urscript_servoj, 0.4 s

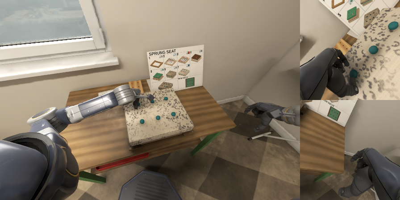R joints 90 73 -77 107 72 -70 9, 447 -392 165, 0 0 -100, 100 7 0, 54, tips 15 0 124, 15 94 125, 6 44 75, -10 41 66, -21 39 59. L joints 51 63 -90 112 29 -83 64, 494 167 96, 5 1 -100, -99 -10 -5, 20, tips 18 -22 107, 17 -70 107, 7 -44 74, -10 -40 66, -22 -39 60. Torso joints 513. Base. Head 11 50. Camera 108 14 610, 63 13 -77, 19 -98 0
servoj([1.5782, 1.2756, -1.3422, 1.8635, 1.2520, -1.2258, 0.1512]) # right
rq_move(110) # right
set_thumb([0.015, 0.000, 0.124]) # right
set_index([0.015, 0.094, 0.125]) # right
set_middle([0.006, 0.044, 0.075]) # right
set_ring([-0.010, 0.041, 0.066]) # right
set_little([-0.021, 0.039, 0.059]) # right
servoj([0.8903, 1.0952, -1.5650, 1.9619, 0.5000, -1.4406, 1.1163]) # left
rq_move(203) # left
set_thumb([0.018, -0.022, 0.107]) # left
set_index([0.017, -0.070, 0.107]) # left
set_middle([0.007, -0.044, 0.074]) # left
set_ring([-0.010, -0.040, 0.066]) # left
set_little([-0.022, -0.039, 0.060]) # left
set_torso([0.513])
set_base([0.000, 0.000, 0.0000])
set_head([0.1959, 0.8700])

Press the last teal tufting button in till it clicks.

servoj([1.5778, 1.2746, -1.3433, 1.8629, 1.2509, -1.2249, 0.1510]) # right
rq_move(111) # right
set_index([0.015, 0.095, 0.125]) # right
set_ring([-0.010, 0.040, 0.065]) # right
servoj([0.9086, 1.0585, -1.6102, 1.9527, 0.4525, -1.4092, 1.1221]) # left
rq_move(205) # left
set_thumb([0.017, -0.023, 0.106]) # left
set_little([-0.021, -0.039, 0.060]) # left
